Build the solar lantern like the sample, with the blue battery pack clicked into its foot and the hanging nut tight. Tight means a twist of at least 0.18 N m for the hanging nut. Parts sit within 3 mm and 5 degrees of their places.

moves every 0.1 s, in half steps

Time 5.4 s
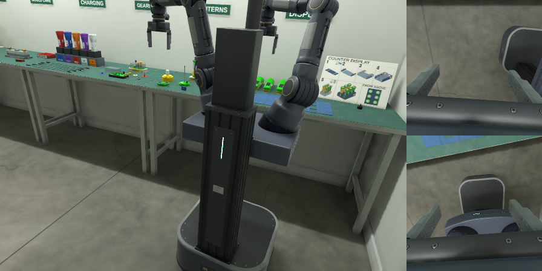C524 R580535604500600500590500456110e619481536 L444539619500600500590500456110e491477556

R501498496 L501498496
R501494496 L501492496
R501480496e500482500 L500480498e500482500
R500464498e500464500 L500462498e500464500
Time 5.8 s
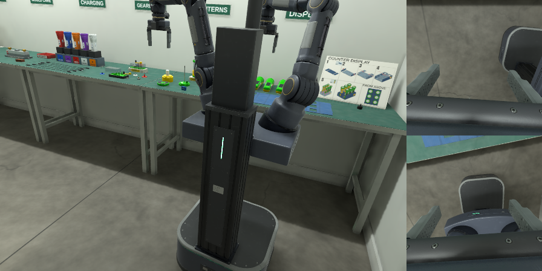C524 R580533604500600500590500456110e619480536 L444536619500600500590500456110e491476556

R502448499e500454500 L501448496e500454500
R503446497e500456500 L501444496e500456498
R501448496e500456500 L503448497e500456498
R501456496e500456500 L503456497e500456500
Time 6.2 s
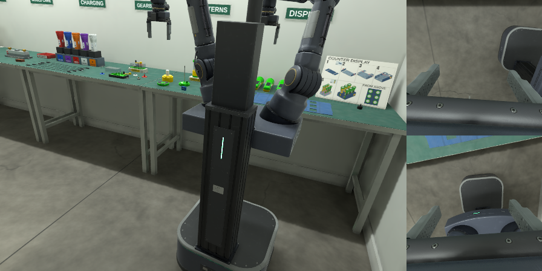C524 R580523604500600500590500456110e619471536 L444527619500600500590500456110e491467556

R500456498e500454500 L501456496e500454500
R501466496e502456499 L500466498e500456500
R501480496e502470499 L500480498e500470500
hold
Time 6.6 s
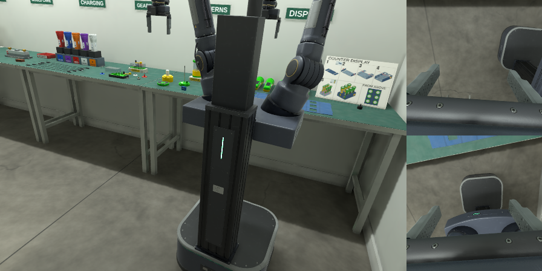C524 R580517604500600500590500456110e619462536 L444520619500600500590500456110e491458556

hold
hold
hold
hold
B504501499
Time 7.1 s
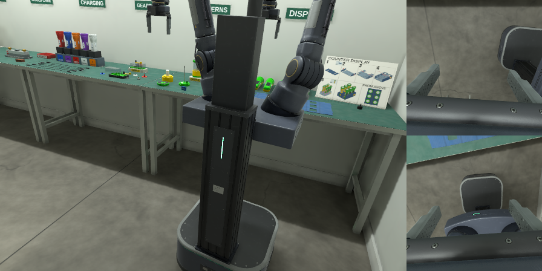C524 R580517604500600500590500456110e619462536 L444520619500600500590500456110e491458556

B514504498
R502500500 B526507496
B538510495
B548512493
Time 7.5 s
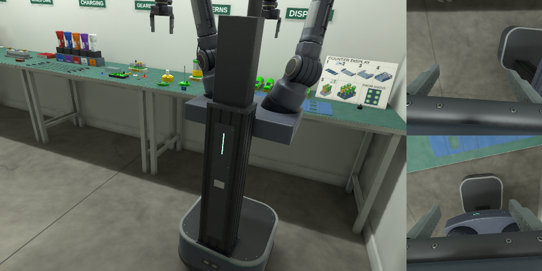C524 R583517615500600500589500455110e621462545 L448520631500600500589500454110e493458565

B556515492
B561516490
B564517490
B567517490
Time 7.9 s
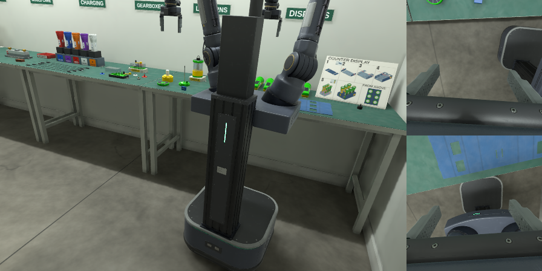C524 R591517637500600500588500453110e627462568 L455520656500600500588500452110e500458592

B565517490
B564516490
B557515491
B551513493
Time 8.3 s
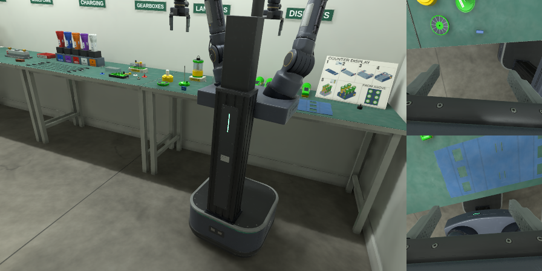C524 R601517665500600500587500450110e635462592 L466520689500600500586500450110e508458619

B539511494
B530508495
B518505497
hold
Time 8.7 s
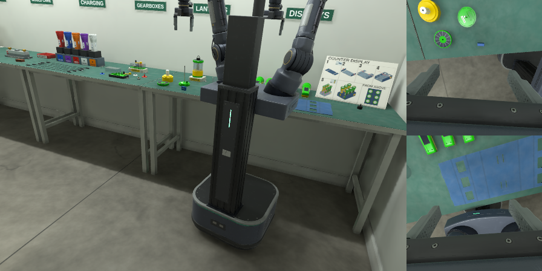C524 R605517676500600500586500449110e638462604 L471520700500600500586500449110e512458633

hold
hold
hold
hold
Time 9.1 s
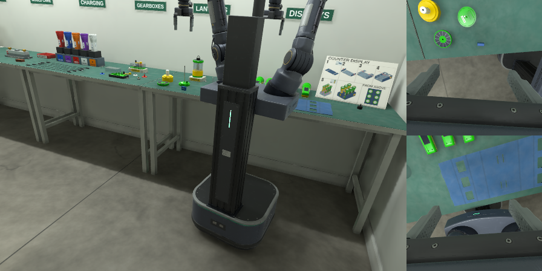C524 R604517675500600500586500449110e638462604 L470520700500600500586500449110e512458633

L505518489498500501460
L508538475495500503460
R500498494 L511564466493500504460
L511582464493500504500
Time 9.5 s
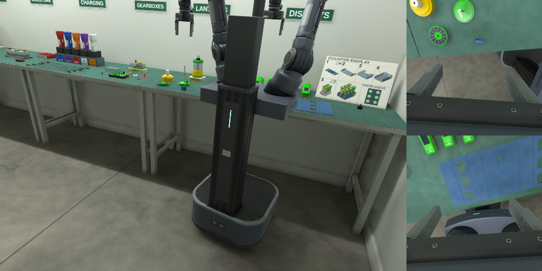C524 R605517675500600500586500449110e638462605 L472530696498600496586500449093e513458632

L511596466492500506460
L509598471492500506470
L508600477492500506500
L505598481493500504500
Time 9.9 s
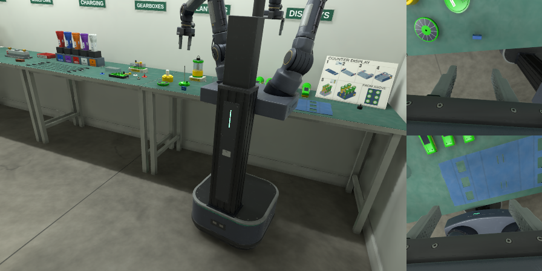C524 R604517675500600500586500449110e638462605 L473550691494599490586500449056e512458634

L504602484493500504500
L503602488493500504500
L502600492493500504500
L501600494493502504500
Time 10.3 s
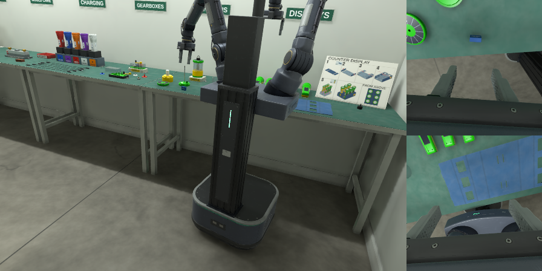C524 R604517675500600500586500449110e638462604 L474572689491598484586500449056e507461645

L499598496495502505500
L501600496495500505500
L500594494493500504500
L501584496493500504500
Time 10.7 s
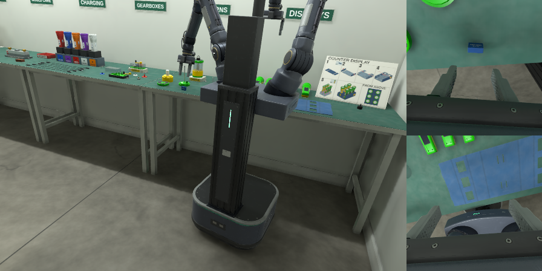C524 R604517675500600500586500449110e638462604 L474593688488597479586499448056e501469660

L499564496
L500542498499500504500
L501518496500500502500
hold
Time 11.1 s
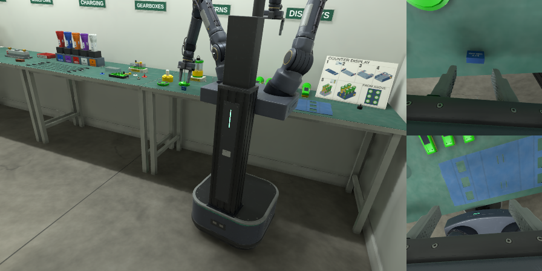C524 R604517675500600500586500449110e638462604 L474601688487597478586500449056e499475669

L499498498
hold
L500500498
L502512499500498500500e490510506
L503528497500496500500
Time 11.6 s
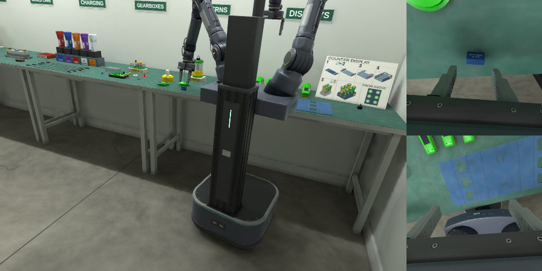C524 R605517675500600500586500449110e638462604 L474602688487597478586500449056e498475669

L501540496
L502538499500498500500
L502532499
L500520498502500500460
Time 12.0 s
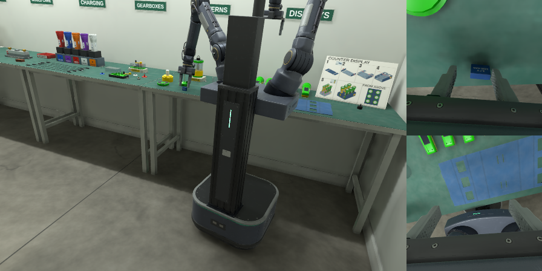C524 R605517675500600500586500449110e638462604 L474609688488596477587499450056e496480674

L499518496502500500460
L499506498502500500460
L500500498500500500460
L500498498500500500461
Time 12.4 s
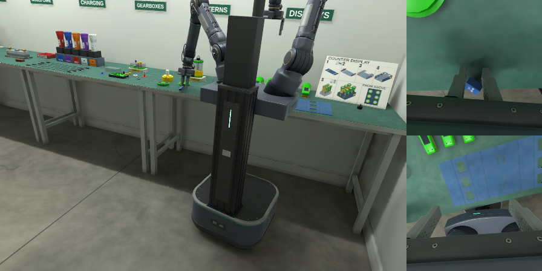C524 R604517675500600500586500449110e638462604 L474611688487597477587500451024e495482675

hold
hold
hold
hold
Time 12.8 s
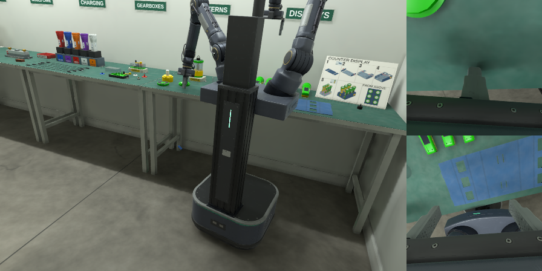C524 R604517675500600500586500449110e638462604 L474611688488597477587500451000e495482675

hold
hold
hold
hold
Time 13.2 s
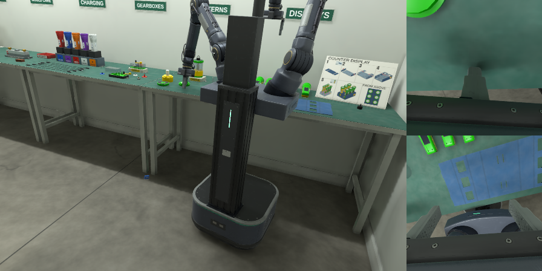C524 R604517675500600500586500449110e638462604 L474611688487597477587500450000e495482675

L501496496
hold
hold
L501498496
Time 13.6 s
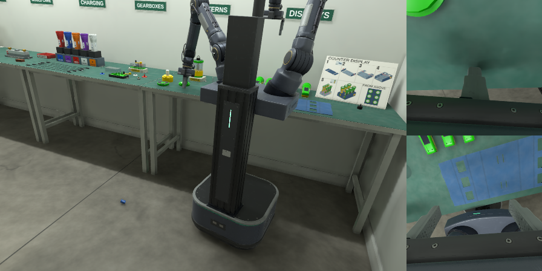C524 R604517675500600500586500449110e638462604 L474611688487597477587500451000e496482675

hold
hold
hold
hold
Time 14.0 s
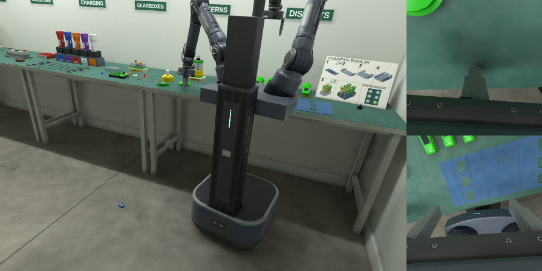C524 R604517675500600500586500449110e638462604 L474611688487597477587500451000e496482675

L500496498502500500540
L500488498505504497540
L502476500510508492540
L502462499516514486540
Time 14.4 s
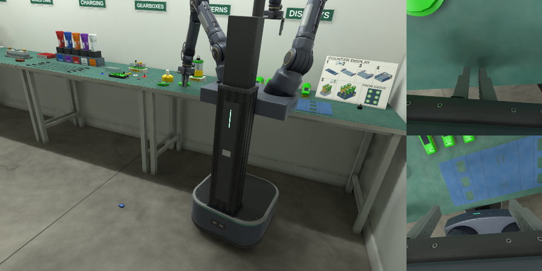C524 R604517675500600500586500449110e638462604 L474609688489598481586499448014e495479672

L504450499523518481540
L503444497526520480528
L503442495526520480500
L502444490524520479500
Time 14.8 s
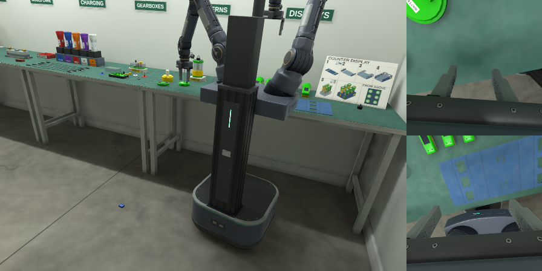C524 R604517675500600500586500449110e638462604 L475598688501600498578498437056e494471656

L502446486523520481500
L502448486523520481500
L502454486521520483500
L501464490518516486500
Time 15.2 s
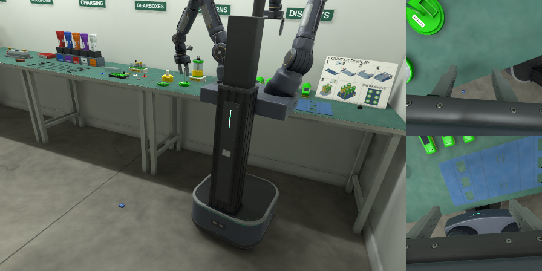C524 R605517675500600500586500449110e638463604 L475588685515598512568499427056e498466647

L501476494513510491500
L501486496
hold
hold
hold
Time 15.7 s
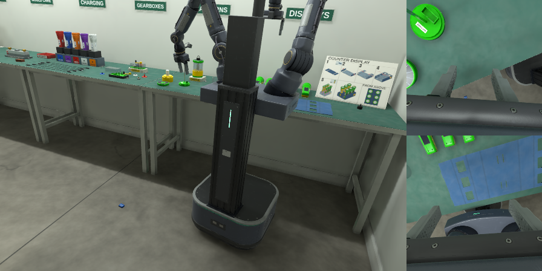C524 R604517675500600500586500449110e638462604 L475585685520597517565500424056e499465645

B499501502
B497505508
B494512518
B490519529
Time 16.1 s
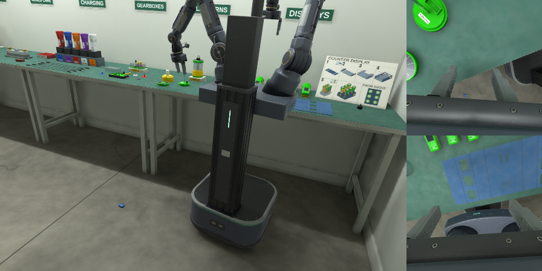C524 R601517676500600500587500451110e635462606 L471584682519597517567500425056e495465644

B487525538
R499498498 B484530547
B481536555
B478540562
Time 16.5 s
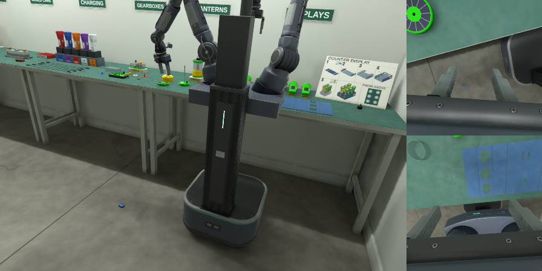C524 R576517680500600500593500462110e619462615 L446585670517597520576500435056e475465634

B475544569
B473547574
B471551580
B470551582
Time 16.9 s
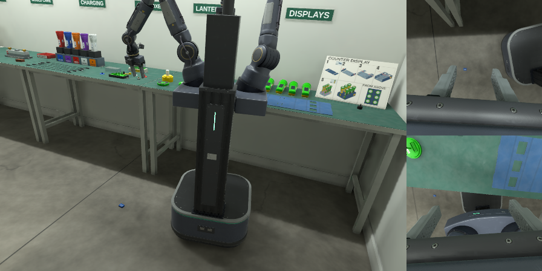C524 R534517679500600500598500482110e591462624 L409585642512597523587500452056e446465613

B468554587
B467555587
B468554585
B469553584
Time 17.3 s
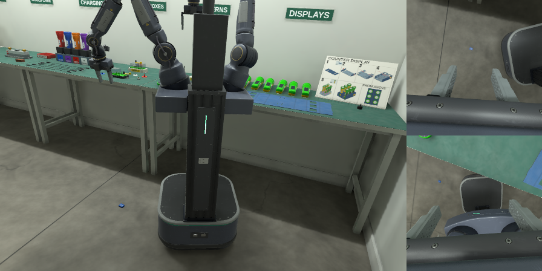C524 R482517664500600500599500510110e555462627 L372585594506597525597500477056e418465581

B470551582
B471550579
B473547574
B476543567
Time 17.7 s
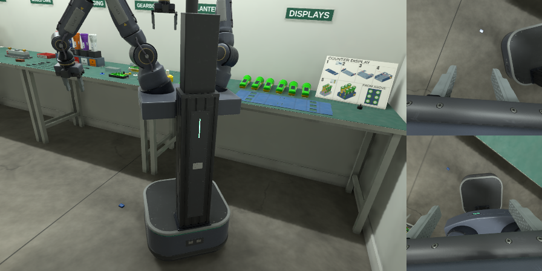C524 R444517642500600500595500532110e523462623 L352585550500597526600500499056e400465547

B479539561
B482533553
B485528544
B488522535
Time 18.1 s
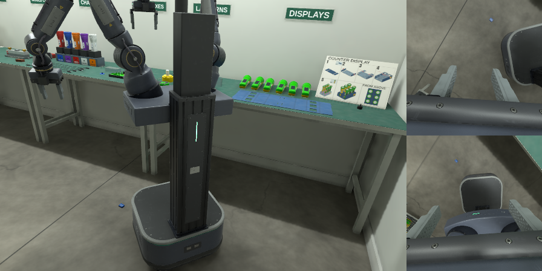C524 R424517626500600500590500544110e502462615 L345585522497597526599500513056e392465521

B491517526
B495510516
B498505507
hold
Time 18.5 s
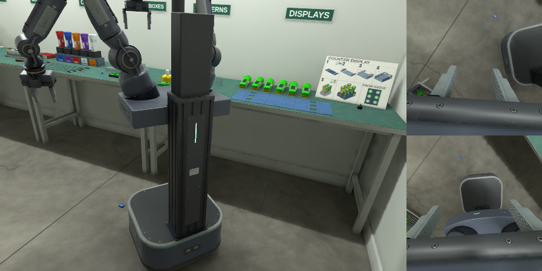C524 R417517618500600500587500549110e495462612 L344585511495597526598500518056e390465512

hold
hold
hold
hold
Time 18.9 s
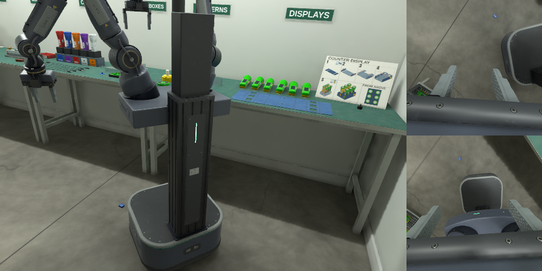C524 R417517618500600500587500549110e495463612 L343585511495597525598500518056e390465512

R504502501 L502502500
R504508501e500510500 L502508500e500510500
R504516499e500520500 L502516499e502518500
R502524499e500528500 L502522499e502526500
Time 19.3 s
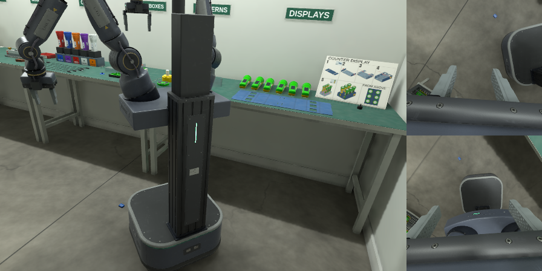C524 R417519619500600500587500549110e495464612 L343587511495597525598500518056e390467512

R502528499e500530500 L502526499e502530500
R502536500e498538500 L502534500e500536500
R504542499e500542500 L502542500e498542500
R504548499e500544500 L502548500e497546497
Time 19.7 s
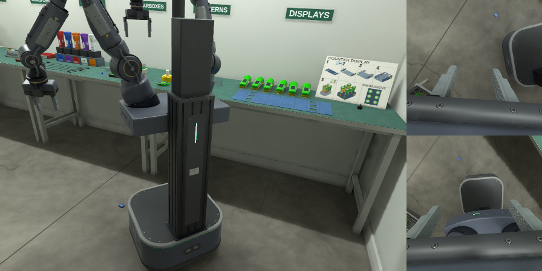C524 R417526619500600500587500549110e495472612 L343594511495597525598500518056e390474512

R504554499e500544500 L504554499e493550494
R502550500e500546500 L504550499e495548497
R502544500e500544500 L502544499e498544500
R502542500e500544500 L502542500e500544500
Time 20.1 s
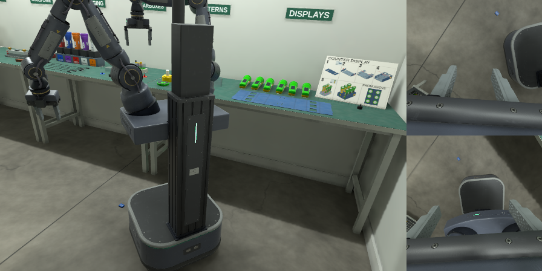C524 R417538619500600500587500549110e495481612 L344606511495597525598500518056e389484511

R502540499e500544500 L502540500e500544500
R502540499e500544500 L502540500e500544500
R502544499e500544500 L502542499e500544500
R502540499e500542500 L502540499e500542500
